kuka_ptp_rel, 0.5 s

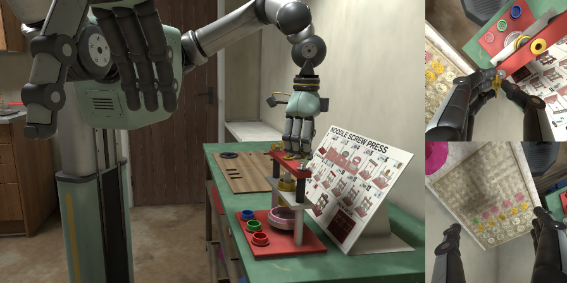R joints 5 138 -10 102 -73 46 13, 376 -547 439, 0 0 -100, 0 100 0, 126, tips 0 -75 145, 23 74 147, 0 74 147, -23 74 147. L joints 117 7 -113 93 -68 27 67, 515 -10 273, -1 -1 -100, 32 95 -1, 14, tips 0 17 144, 23 -8 146, 0 -14 146, -23 -6 147. Torso joints 749. Base. Camera 556 -786 469, -32 92 -22, 94 33 -1

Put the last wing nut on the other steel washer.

R: PTP_REL {A1 0.03, A2 -0.10, A3 -0.24, A4 -0.16, A5 0.04, A6 -0.02, A7 -0.25}
L: PTP_REL {A1 -2.47, A2 4.55, A3 0.01, A4 1.54, A5 3.03, A6 -1.21, A7 -1.64}
L: GRIP(0.0)
